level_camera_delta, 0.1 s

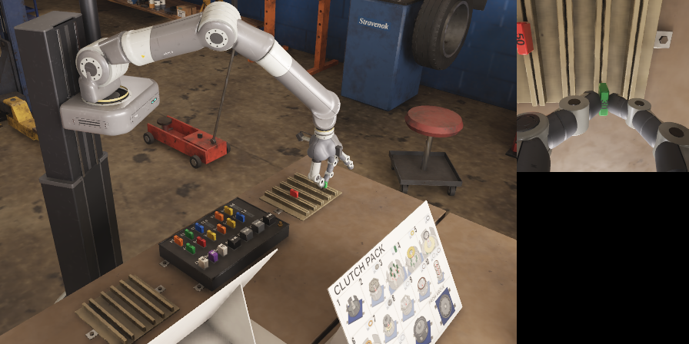R 231 910 1469, 8 99 8, 66 -11 74, 2, tips 0 -13 175, 30 114 165, 0 12 177, -30 115 165. Base. Camera 983, 1 52 86, 100 -2 0

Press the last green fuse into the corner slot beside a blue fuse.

R486463490500500500498t500525487i500492505m500462476r500492505
